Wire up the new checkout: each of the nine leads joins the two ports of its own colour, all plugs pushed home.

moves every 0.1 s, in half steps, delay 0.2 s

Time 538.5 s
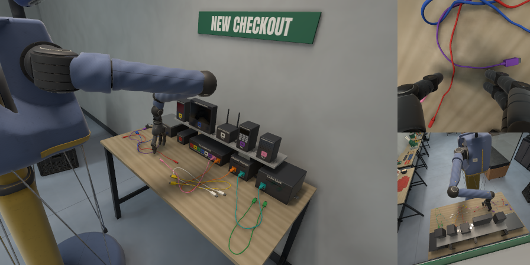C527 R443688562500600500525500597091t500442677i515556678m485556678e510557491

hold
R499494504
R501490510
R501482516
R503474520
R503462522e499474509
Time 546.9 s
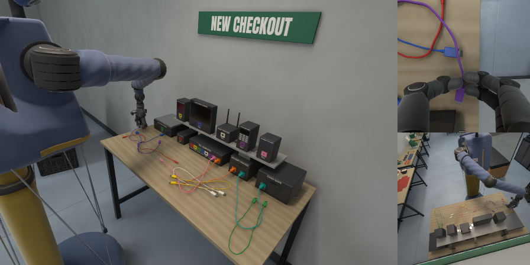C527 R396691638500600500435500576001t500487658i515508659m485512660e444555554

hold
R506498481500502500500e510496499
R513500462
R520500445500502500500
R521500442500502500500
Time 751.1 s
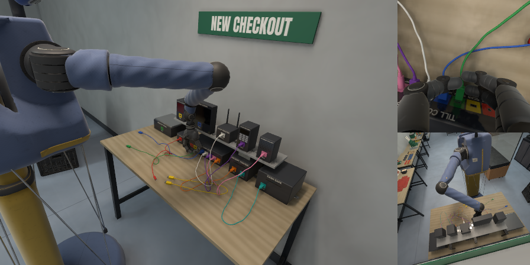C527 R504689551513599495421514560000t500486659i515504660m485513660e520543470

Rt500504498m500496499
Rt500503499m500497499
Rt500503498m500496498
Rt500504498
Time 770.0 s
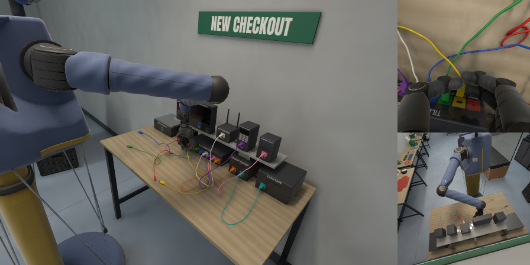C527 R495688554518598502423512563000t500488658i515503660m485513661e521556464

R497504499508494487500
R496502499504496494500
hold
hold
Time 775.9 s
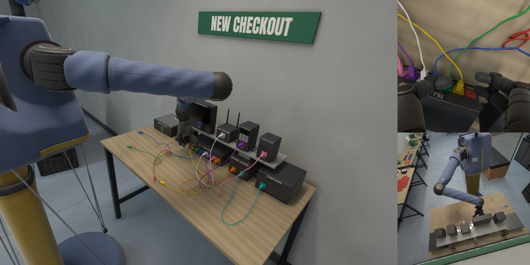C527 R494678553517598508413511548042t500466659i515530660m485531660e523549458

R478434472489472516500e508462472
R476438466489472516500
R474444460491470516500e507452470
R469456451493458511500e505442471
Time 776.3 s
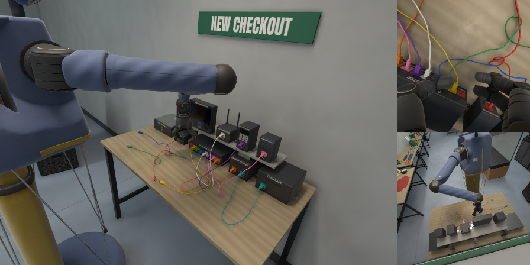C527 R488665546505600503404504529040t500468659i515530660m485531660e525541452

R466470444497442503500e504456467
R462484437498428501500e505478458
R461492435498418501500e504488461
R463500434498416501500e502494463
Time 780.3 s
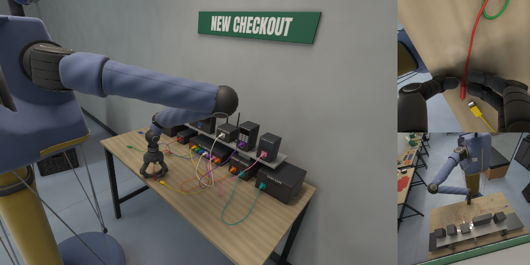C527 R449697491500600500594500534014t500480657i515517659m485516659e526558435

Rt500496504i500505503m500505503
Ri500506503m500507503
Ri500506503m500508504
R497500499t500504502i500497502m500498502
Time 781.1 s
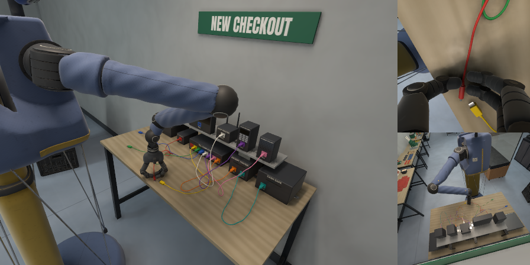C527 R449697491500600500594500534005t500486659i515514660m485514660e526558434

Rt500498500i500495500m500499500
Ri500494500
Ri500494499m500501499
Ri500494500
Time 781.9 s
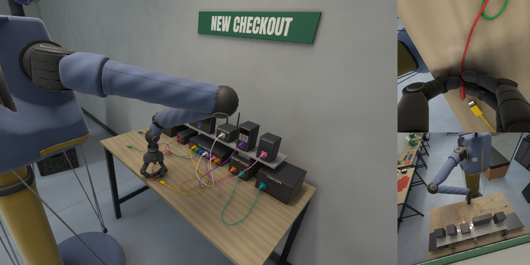C527 R449697490500600500594500534002t500485659i515506660m485513660e526558434

Rt500504498m500496498
R497498499t500504498i500497498
R497492499t500505498m500496498
R496484499t500503499i500498499m500497499
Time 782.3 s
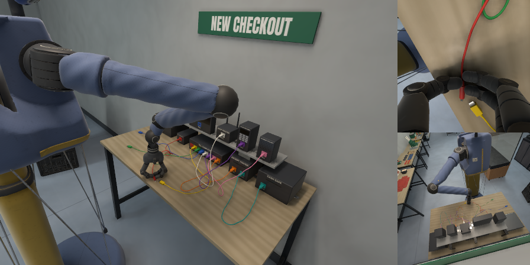C527 R449697490500600500594500534001t500486658i515506660m485512660e526558434

R496478501
R498476501
R497474499
R497476499
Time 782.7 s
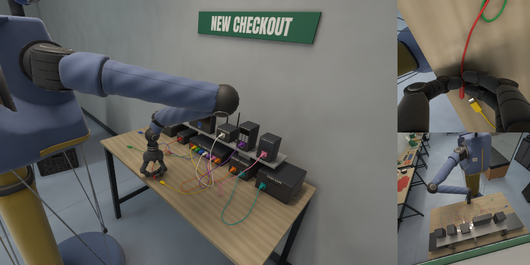C527 R449693490500600500594500534000t500486658i515506660m485512660e526556433

R498484501
hold
hold
R496480514500524500500e501488504
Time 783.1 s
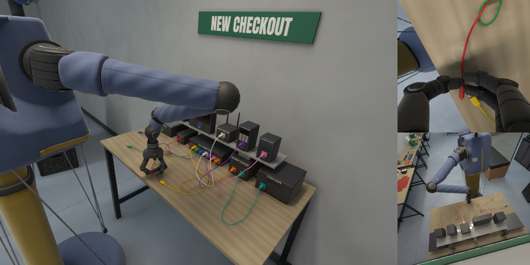C527 R449690490500600500594500534000t500486658i515506660m485512660e526554433

R496460527500548500500e501474516
R494446534500568500500e501468521
R495446535500578500500e500470519
R498446539500582500500e499468522
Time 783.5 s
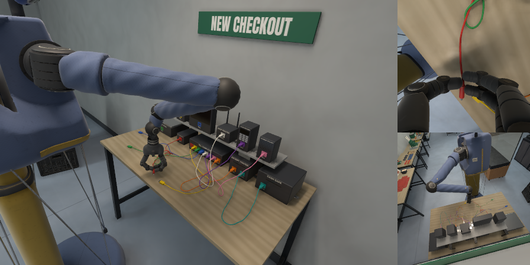C527 R449683495500600500600500503000t500486658i515506660m485512660e527550437

R499448542500584500500
R503454546500584500500
R503460547500584500500
R507462552499584498500e498478530
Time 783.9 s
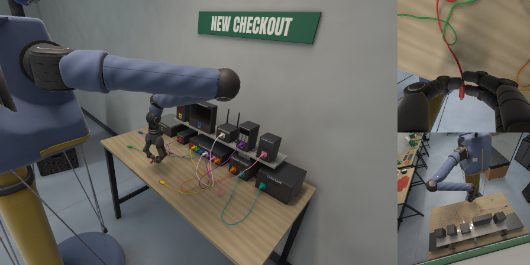C527 R449673504499600500583500444000t500486658i515506660m485512660e527544443

R510464556499584498500e499474530
R510470556500584500500e499482522
R513474557500584500500
R518480555500584500500
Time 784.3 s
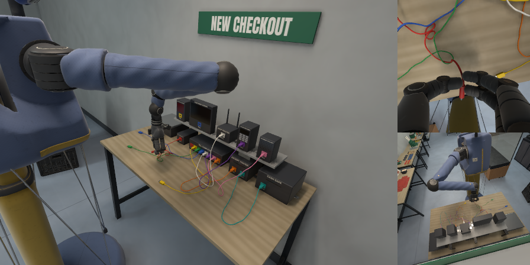C527 R452666516500600500534500406000t500486658i515506660m485512660e526539450

R523484558502584499500e499494515
R527494554502584499500
R530500553502584499500
R533508548500584500500e497518509
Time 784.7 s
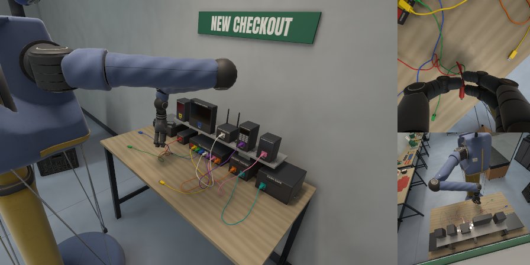C527 R457663528500600500471500404000t500486658i515506660m485512660e525538455

R536516545500584500500e497520509
R537524542502584499500e497526505
R540528537501584497500e499530503
R541528535501584497500e498532501
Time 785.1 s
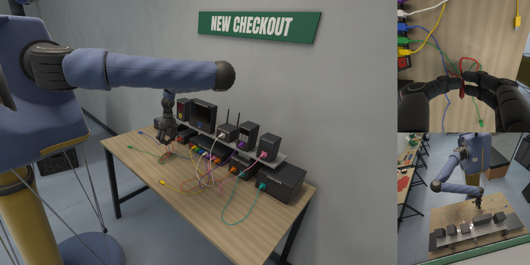C527 R465667538499600499420499440000t500486658i515506660m485512660e524542458

R539530533502584499500e498530501
R538532532502584499500
R539532533502584499500
R539534533501576497500
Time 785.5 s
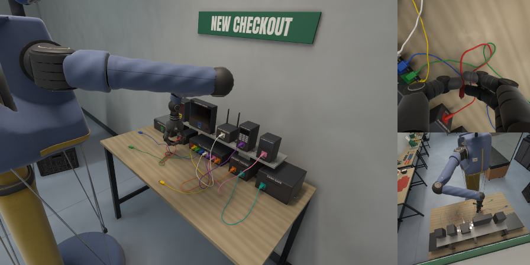C527 R474674546499600500400499499000t500486658i515506660m485511660e523548459

R535536530501564497500
R529538530502548493500
R526538527503536489500e490522527
R515530518504528486500t500504498i500497499m500497499
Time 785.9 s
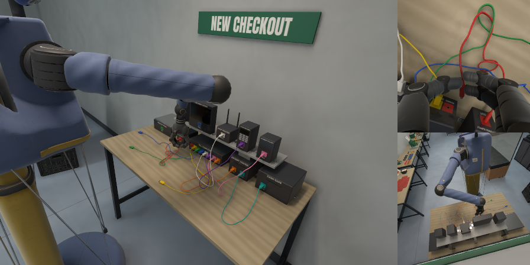C527 R483683553501600500412501547000t500486658i515506660m485511660e522556462

R503518509503526484500
R503508508501526483500i500496498m500496498
R506502511499524485500t500505497e488494540
R506500513499516492500e491478537
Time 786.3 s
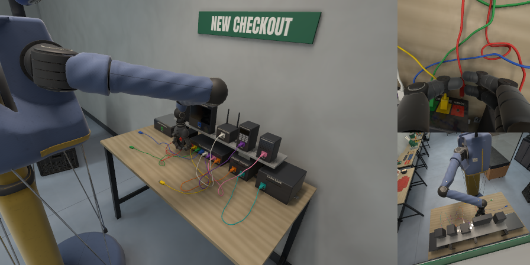C527 R486688556512599499424509564000t500487659i515506660m485511660e519559469

R508498510e496474525
hold
R500496500
hold
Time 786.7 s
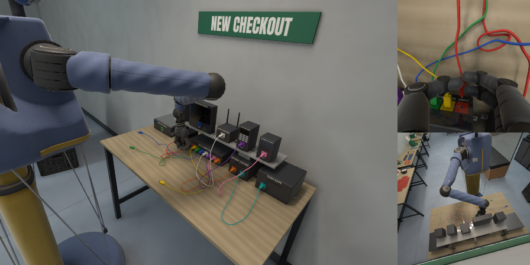C527 R488688558515599498429512570000t500487659i515506660m485511660e518554474

hold
R497498503504498494500
R497498505509498489500
R497498503513498487500
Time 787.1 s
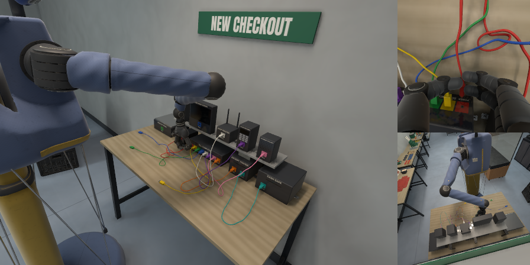C527 R488689559517599500429512569000t500487659i515506660m485511660e518555474

R497496503511498490500
R498496501508498493500
hold
hold
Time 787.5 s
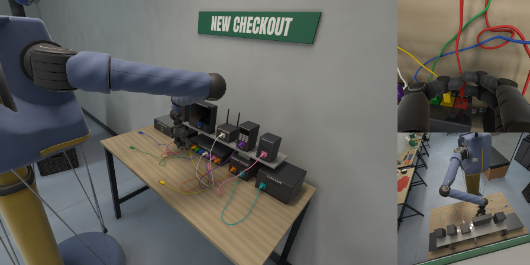C527 R488688559524597507429512569000t500487659i515506660m485511660e519555472

hold
R500494506499498498500
R506490513
R509494514
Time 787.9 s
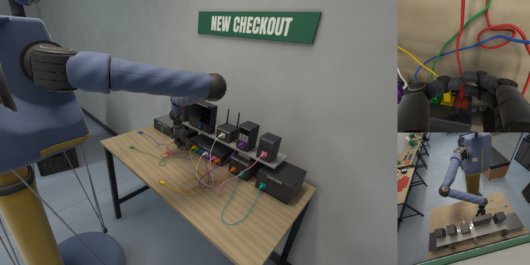C527 R488688560524597508429512569000t500487659i515506660m485511660e519555472

R509500509
R508504506
R506504506
R502502506
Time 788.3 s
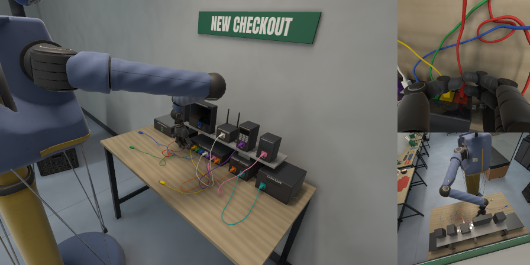C527 R491688562524597508429513569000t500487659i515506660m485511660e518555473

R499498503
R498496501
R500496500
hold
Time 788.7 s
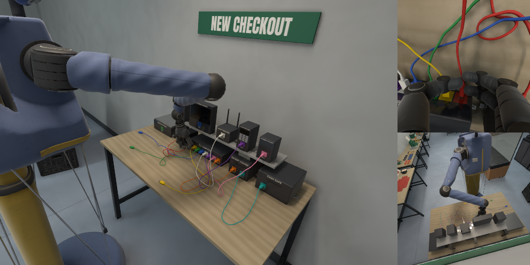C527 R492689563524597508428513569000t500487659i515506660m485511660e518555473

Rt500504498
Rt500503499i500498499m500498499
hold
hold
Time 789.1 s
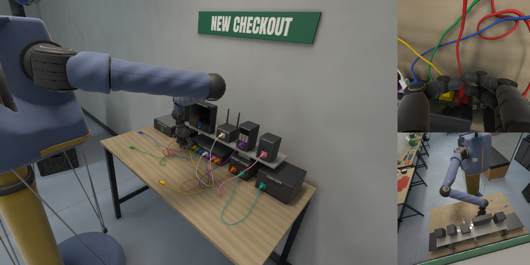C527 R492689563524597508428513569000t500486659i515506660m485511660e518555473

R501496504t500503498m500497499
R504496507t500505497i500496498m500496498
R505496509t500506496i500495497m500495497
R508494512t500508496i500494497m500494497
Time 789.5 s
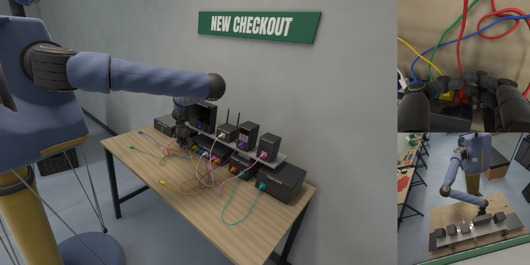C527 R492689564524597508428513569000t500487659i515506660m485511660e518555474

R509494514t500509495i500494496m500493496
R511494513t500510494i500493496m500492496
R508496510t500511493i500492495m500490495
Rt500512493i500491495
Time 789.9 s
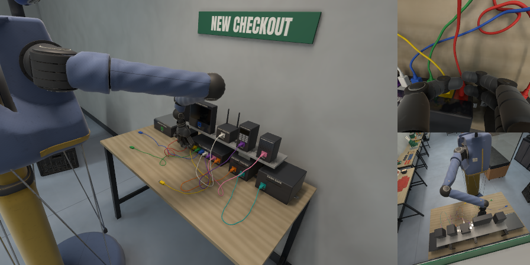C527 R493689565524597507428513569000t500487659i515505659m485511660e518555474

R508494510
hold
hold
hold
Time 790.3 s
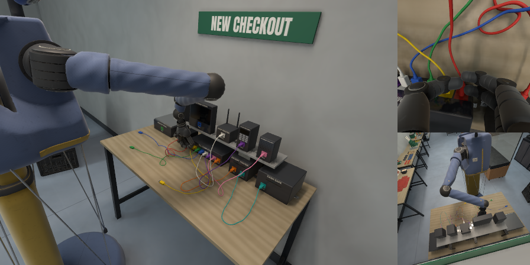C527 R493689565524597507428513569000t500487659i515504659m485511660e518556474

R505496509
R502496506t500506495i500499497m500495496
R499496503t500493499i500514500m500508499
R496496501t500483500i500521500m500516500e500498500
R494492502t500480502i500524501m500520501e501492502
R493488498t500483502i500518501m500514501
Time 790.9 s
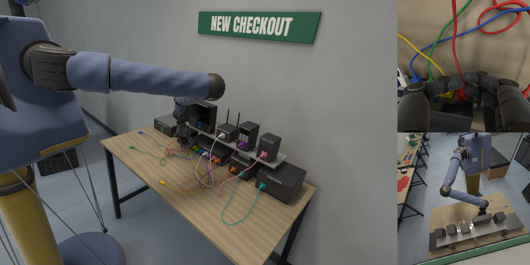C527 R493689565524597508429513569011t500482657i515514659m485517659e518555474

R492480494t500489502i500509501
R489470491500498500500t500495501
R482460483496490506500t500501499
R469454477491480511500t500503499
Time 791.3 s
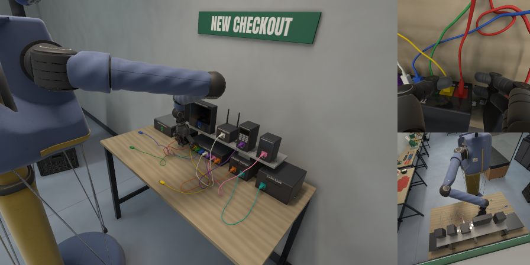C527 R492685564524597508428513568043t500464660i515530660m485531660e519553474

R449448481488474515500t500503499
R433448495489472516500t500502500
R416460526491472516500e488478540
R405480551491472516500
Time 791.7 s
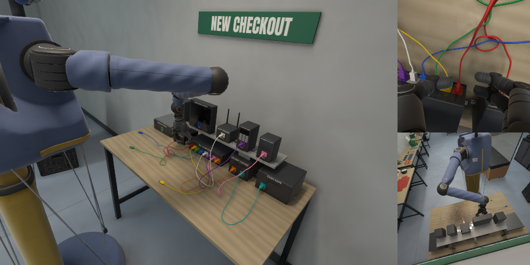C527 R482675561514599505416509554040t500467659i515530660m485531660e520547471

R403490568491472516500
R407496569492472515500
R410496570497468509500e458510584
R407498569499466504500e452500590
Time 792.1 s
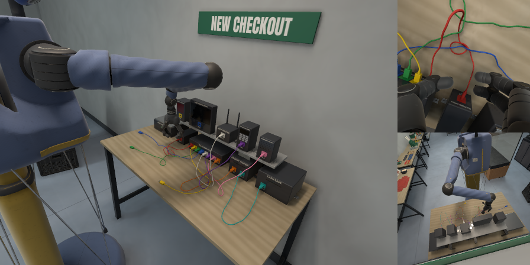C527 R462673573502600500406502535040t500468659i515530660m485531660e513547488

R405498568501464502500
R407498569500464500500
R408496571500464500500
R408498571500464500500
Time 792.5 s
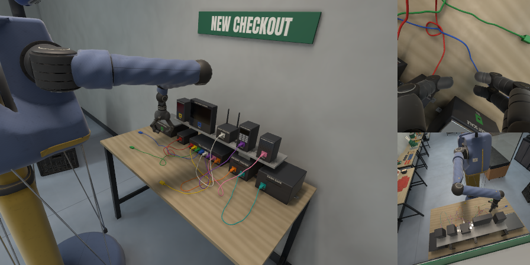C527 R442673588500600500400500508040t500468659i515530660m485531660e501547508

R407498569500464500500e427498585
R407498569502464499500e424494582
R407498569502464499500e422498577
R407502569502464499500e420504571
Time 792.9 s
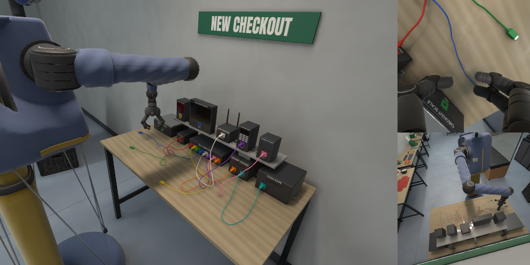C527 R423673603500600499402500481040t500468659i515530660m485531660e485546527

R407512569500464500500e413508569
R412524563500466500500e410514566
R424538551502466499500
R439546539502464499500
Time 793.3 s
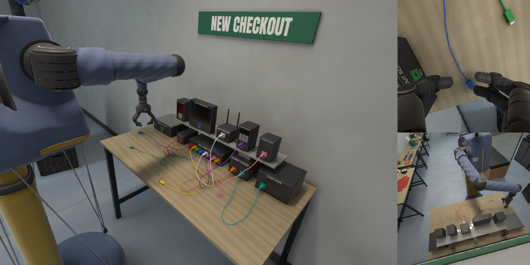C527 R403676618500600499411500455040t500468659i515530660m485531660e466547542

R456548525503464501500
R468540517503464501500
R480526511502464499500
R487514506502464499500
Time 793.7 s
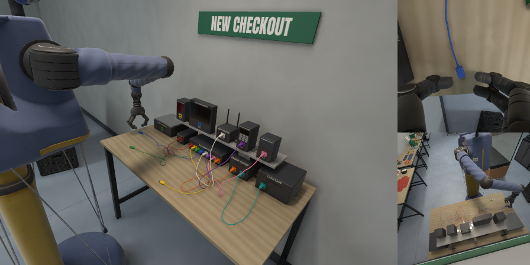C527 R393686625500600499426500433040t500468659i515530660m485531660e453552549

R494506502500464500500
R496502499500468500500
R497498499500480500500
hold
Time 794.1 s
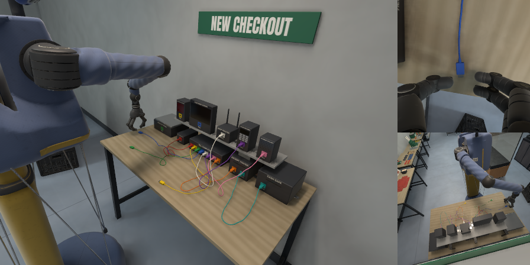C527 R391689626500600499446500416040t500468659i515530660m485531660e450551551

hold
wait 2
R499498498
R501498497
hold
